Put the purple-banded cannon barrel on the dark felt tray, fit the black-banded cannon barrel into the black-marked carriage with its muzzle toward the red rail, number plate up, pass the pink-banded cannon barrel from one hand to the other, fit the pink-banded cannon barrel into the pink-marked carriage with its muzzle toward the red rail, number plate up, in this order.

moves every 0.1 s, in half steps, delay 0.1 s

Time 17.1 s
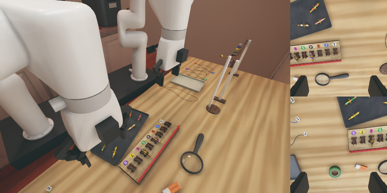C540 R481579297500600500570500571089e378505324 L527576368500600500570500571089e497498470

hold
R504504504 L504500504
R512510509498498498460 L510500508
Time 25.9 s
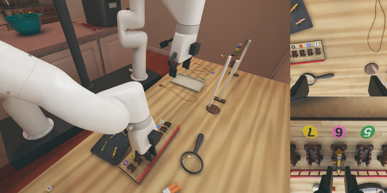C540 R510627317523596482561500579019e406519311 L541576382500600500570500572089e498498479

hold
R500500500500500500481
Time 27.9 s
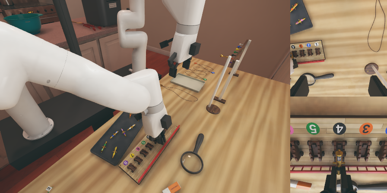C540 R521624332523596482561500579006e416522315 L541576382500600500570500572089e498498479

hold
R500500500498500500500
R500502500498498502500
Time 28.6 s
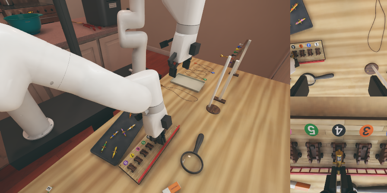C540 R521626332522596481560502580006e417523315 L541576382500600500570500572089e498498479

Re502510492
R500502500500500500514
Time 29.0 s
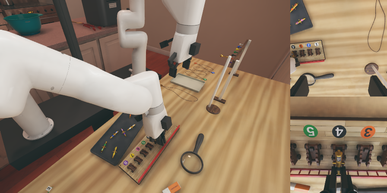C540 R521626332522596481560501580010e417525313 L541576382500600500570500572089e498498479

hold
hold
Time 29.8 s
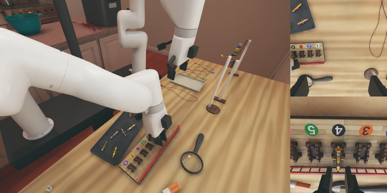C540 R521624332522596481560501580020e416524313 L537579382497600502562500579089e498498477

R454468498496490494500 L440568487509408528460
R432472493496488492500 L438570487505402530460
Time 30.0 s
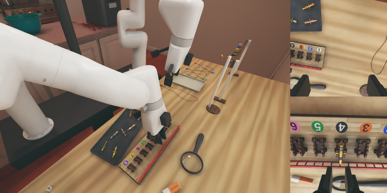C540 R519620332524595481559501581020e413521313 L531586381489599505539500592079e498498473

R424472495496486492500 L439570485499402532460
R414474492496486492500 L439570485493400532477
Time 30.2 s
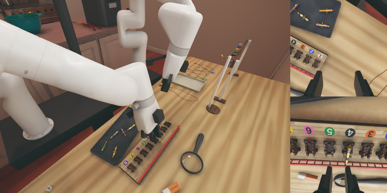C540 R513617331528594480555501583020e406516315 L525593379478598502506500600041e498498471

R414474494496486490500e408446548 L439568483487400531500
R416478494496486492500e408456548 L441566483481400527500
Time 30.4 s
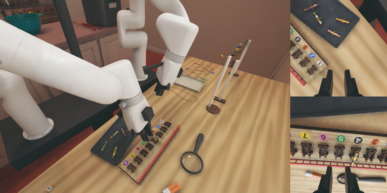C540 R505614331532593480551501586020e396511317 L519600378469595491472499596018e498498471

R420482495496486494500e409476528 L443562484479406523500
R436486493496488494500 L456556488481422517500
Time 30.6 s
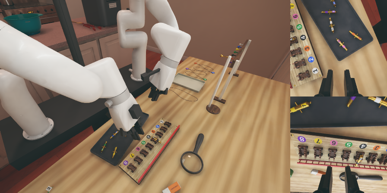C540 R496612330536591481547500588020e387506323 L513607376465590475441500581018e497498474

R456488496498492494500 L468544493484442509500
R472490499498492496500 L476536493486454505500
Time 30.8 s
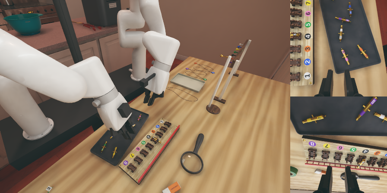C540 R489610329539590481543501590020e379505324 L508613374468586461421499561018e497498474

R476490499500494496500 L474534495488458503500
R482494497500494496500 L470536493490464504500
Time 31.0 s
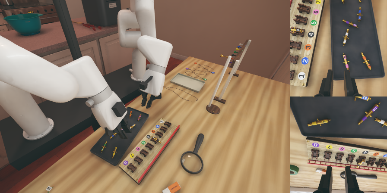C540 R486609330541589481541500591020e374506323 L505617374473583452412499547018e497498472

R490494500 L468538495492472502500
R496498500 L474532495494484500500
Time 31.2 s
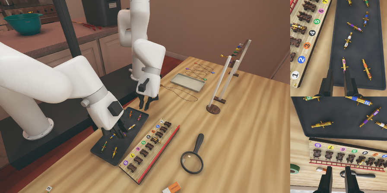C540 R484609329543589482539500592020e370507321 L503620373479581446407499535018e496498467

R498498500498500500500 L484518495
L496506498500498500500
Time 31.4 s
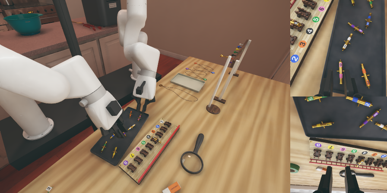C540 R483608329543588482538500592020e369507321 L500624373482580443404500529018e495499462

L498502500
hold
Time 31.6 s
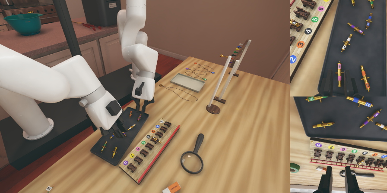C540 R483608329543588482538500592020e369507321 L499624372483580442404500529018e494499461

hold
L500504500500498500500
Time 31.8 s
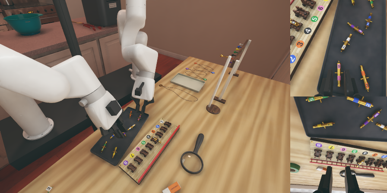C540 R483608329543588482538500592020e369507321 L499625373483580442404500529018e494499461

L500510502
L498520502
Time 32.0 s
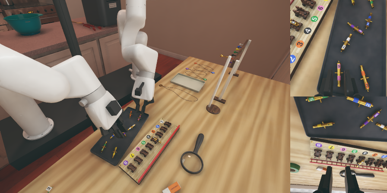C540 R483608329543588482538500592020e369507321 L499625373483580442404500528018e494499461

L500524502
L500524500
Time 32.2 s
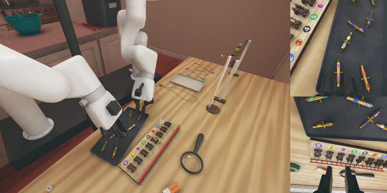C540 R483608329543588482538500592020e369507321 L499627373484580442404500528018e494499459

L502520500
L500514498
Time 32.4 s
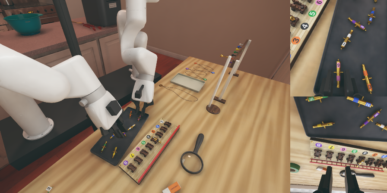C540 R483608329543588482538500592020e369507321 L499629373484580442404500528018e494500456

L500508500
hold
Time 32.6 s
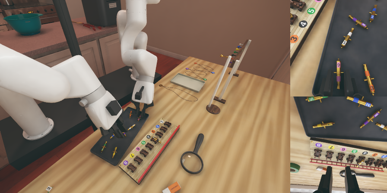C540 R483608329543588482538500592020e369507321 L499631373484580442404500528018e494500455

hold
L500502500500500500491
L500502500500500500491
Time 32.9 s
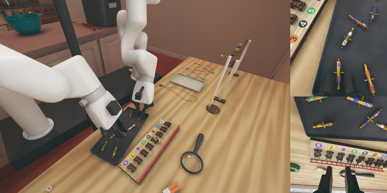C540 R483608329543588482538500592020e369507321 L499631373483580442404500528018e494500455

L500502500500500500492
L500502500500500500492
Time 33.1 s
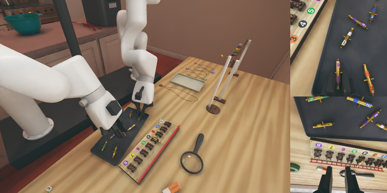C540 R483608329543588482538500592020e369507321 L499631373483580442404500528008e494500455

hold
hold
